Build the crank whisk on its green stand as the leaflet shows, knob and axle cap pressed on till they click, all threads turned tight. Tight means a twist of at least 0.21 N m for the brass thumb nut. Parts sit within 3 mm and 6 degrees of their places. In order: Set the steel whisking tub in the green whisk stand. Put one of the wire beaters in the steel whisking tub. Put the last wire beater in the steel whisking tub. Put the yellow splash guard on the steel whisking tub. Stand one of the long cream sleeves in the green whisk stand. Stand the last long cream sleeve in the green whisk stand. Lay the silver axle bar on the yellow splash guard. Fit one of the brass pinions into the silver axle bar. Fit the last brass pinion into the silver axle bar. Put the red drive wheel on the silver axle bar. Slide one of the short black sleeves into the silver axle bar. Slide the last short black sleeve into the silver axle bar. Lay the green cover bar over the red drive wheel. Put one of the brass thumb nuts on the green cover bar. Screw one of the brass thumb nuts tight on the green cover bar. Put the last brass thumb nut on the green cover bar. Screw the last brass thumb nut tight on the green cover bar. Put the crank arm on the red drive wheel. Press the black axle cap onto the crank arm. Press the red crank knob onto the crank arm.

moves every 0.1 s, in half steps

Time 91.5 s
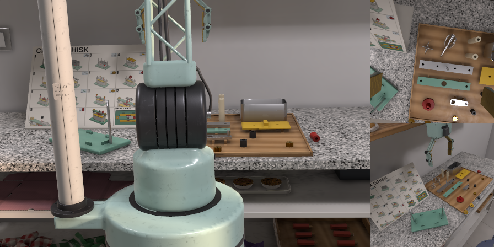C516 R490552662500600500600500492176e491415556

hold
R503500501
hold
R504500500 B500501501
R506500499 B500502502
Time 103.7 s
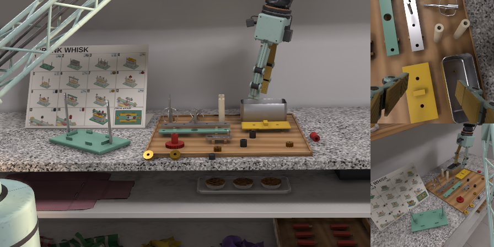C516 R558592665479598506535502594094e483479593

R548514554505468504500
R533514557504470503500
R518510554504474503500
R510508547502480504500
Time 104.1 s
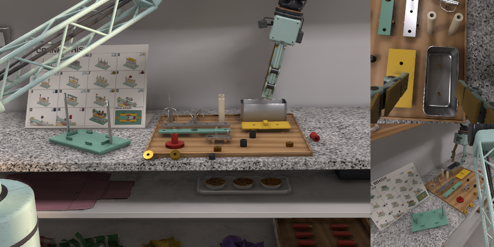C516 R566594676475597503512500599094e492503604

R505506529501488502500
R501504513
hold
hold
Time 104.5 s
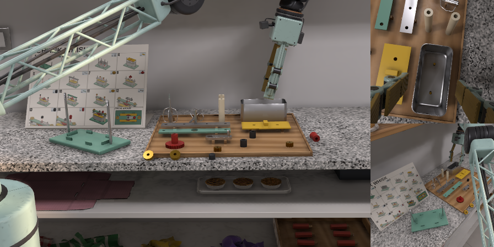C516 R567595680474597501506501600094e494512607

R498500501
R495512503
R491528505501500502500
R490536503
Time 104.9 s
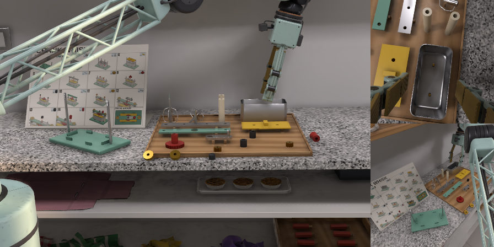C516 R566598680474596502507500600094e494511607

R491536500
R491530500
R494526501
R496516500
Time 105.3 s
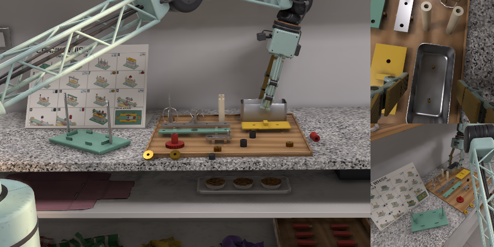C516 R564605680473596502507500600094e493510607

hold
hold
hold
R500500500500500500460
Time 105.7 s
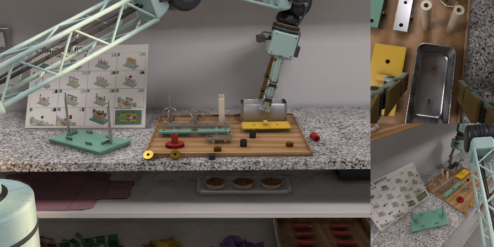C516 R563606680473596502507500600094e493509607

R500500500500500500460
R500500500500500500460
R500500500500500500460
R500500500500500500460
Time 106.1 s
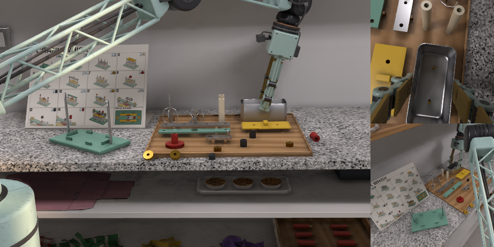C516 R563606680473596502507500600073e493510607

R501500502502500499490
R501500502502500499490
R500500500500500500490
hold
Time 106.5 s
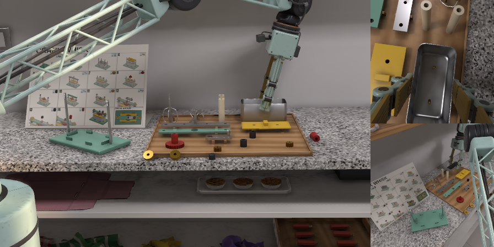C516 R564606680473596502507500600073e493509607

hold
hold
hold
hold
